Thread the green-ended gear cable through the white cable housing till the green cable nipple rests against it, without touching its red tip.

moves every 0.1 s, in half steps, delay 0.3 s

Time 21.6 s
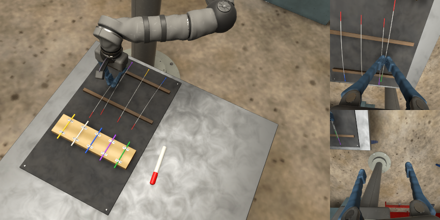C562 R435688469500600500403500525124e370631521 L476738396497600495411500546000e559670418

hold
hold
hold
L502500499
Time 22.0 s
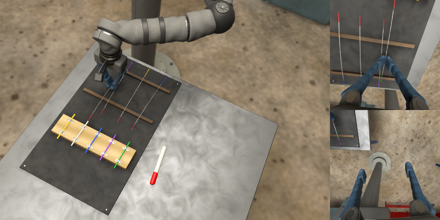C562 R435688469500600500403500525124e370631521 L476739395497600495411500546000e558671419

L501502497
hold
L500502496
L500500496
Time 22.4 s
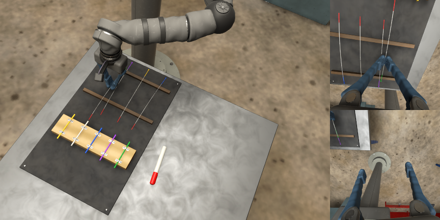C562 R435688469500600500403500525124e370631521 L476739395497600495411500546000e558671419

L499500494
L496500493
L496500491
L494500487
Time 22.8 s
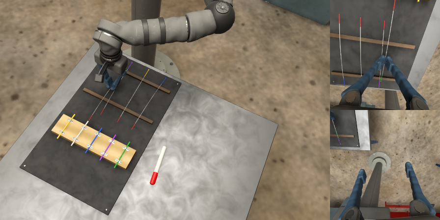C562 R435688469500600500403500525124e370631521 L476739394497600495411500546000e558671419

L494500487
L495500489
hold
hold
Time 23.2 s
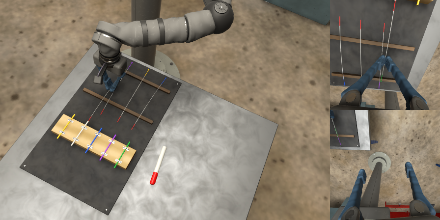C562 R435688469500600500403500525124e370631521 L475739392497600495411500546000e557671419

hold
hold
hold
hold
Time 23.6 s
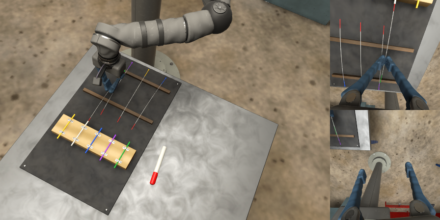C562 R435688469500600500403500525124e370631521 L475739391497600495411500546000e556671419

hold
hold
hold
hold
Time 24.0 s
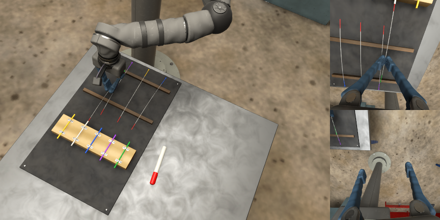C562 R435688469500600500403500525124e370631521 L475739391497600495411500546000e556671419

L491500482502498499500
L480502465505498497500
L471504447507498496500
L467504438507498496500
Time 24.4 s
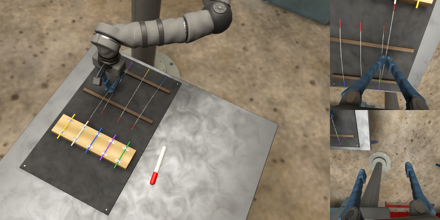C562 R435688469500600500403500525124e370631521 L475739391497600495411500546000e556671419

L465504430505498497500
L461504426
L462504423
L463504427
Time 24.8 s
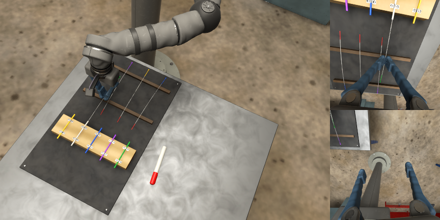C562 R435688469500600500403500525124e370631521 L469740381500600500410499544000e544672419

L470502439
L478502455
L487502470
L494502483
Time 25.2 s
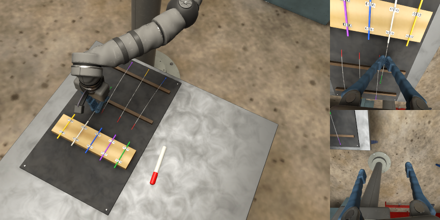C562 R435688469500600500403500525124e370631521 L463741369500600502410499544000e526671423

L496500491
L497500495497500499510
L498500496
hold
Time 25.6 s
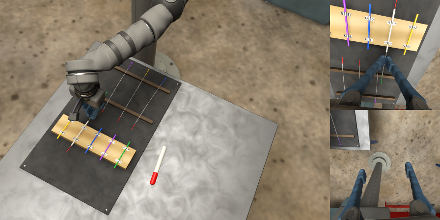C562 R435688469500600500403500525124e370631521 L461741366500600501410499544000e519670426

hold
hold
hold
L501498502
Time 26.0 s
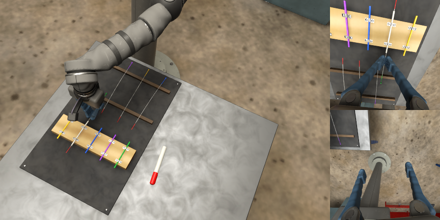C562 R435688469500600500403500525124e370631521 L461741365500600500410500544004e518670426

L507494514497500499500
L515490530496500496500
L524492544487502487500
L526498552479502479500
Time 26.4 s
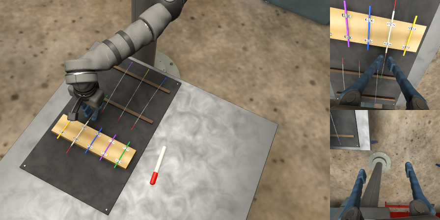C562 R435689469500600500403500525124e370631521 L461741365500600500410500544010e518670426

L525502550475502477500
L521504541478502478500
L516502528485500483500
L508502516490500489500
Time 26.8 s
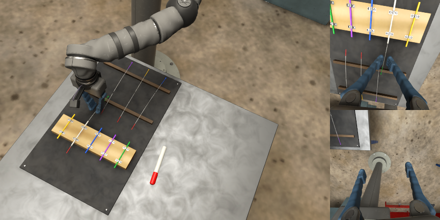C562 R435689469500600500403500525124e370631521 L465740372508599491411511544010e530671422

L504500509
hold
hold
hold
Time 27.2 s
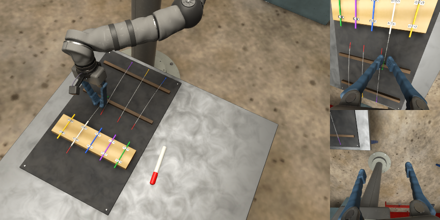C562 R435689469500600500403500525124e370631521 L467740377516597481413523543010e534670421

hold
hold
hold
hold
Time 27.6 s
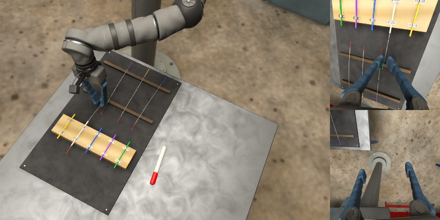C562 R435688469500600500403500525124e370631521 L467740377517597481413524543010e534670421

hold
hold
hold
hold
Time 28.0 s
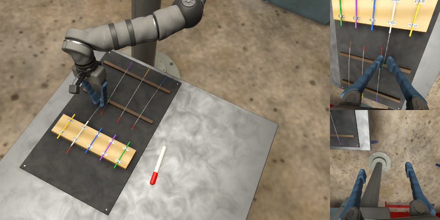C562 R435688469500600500403500525124e370631521 L467740377517597481413524543010e534670421

hold
L502506499500504500500
L503512496500508500500
L503514496500510500500
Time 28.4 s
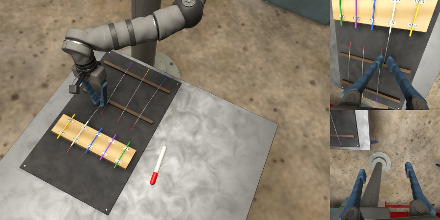C562 R435688469500600500403500525124e370631521 L467740377517597481413524543010e534670421

L503510496
L502506499500504500500
L502504499500502500500
hold
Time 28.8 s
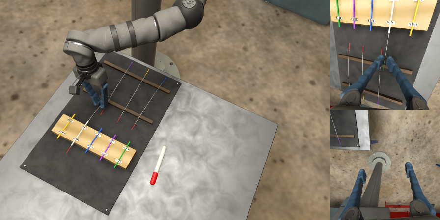C562 R435688469500600500403500525124e370631521 L468742377516597480415524546010e534671421

hold
hold
L500500500500500500490
hold
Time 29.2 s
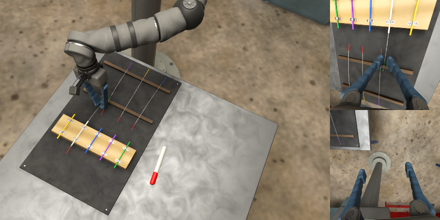C562 R435688469500600500403500525124e370631521 L468742377516597480415524548010e535671421

hold
hold
hold
hold
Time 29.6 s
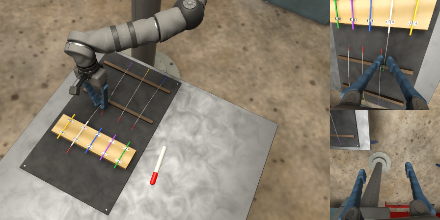C562 R435688469500600500403500525124e370631521 L468742377516597480415524548010e535671421

L497498499504498504500
L495496494515496513500
L490494489524492521500
L488494486531490527500
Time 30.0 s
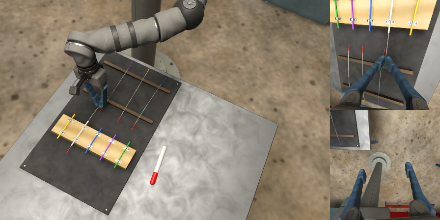C562 R435688469500600500403500525124e370631521 L468742377516597480415524548000e535671421

L482494473528490524500
L476496456520494517500
L471498447
L475498454
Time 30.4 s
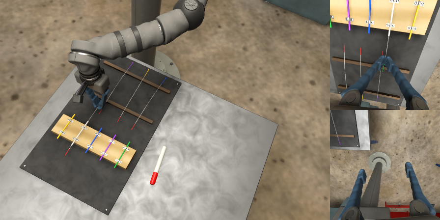C562 R435688469500600500403500525124e370631521 L466741374504600496411505545000e534672421

L483498466
L489498479
hold
L496500493
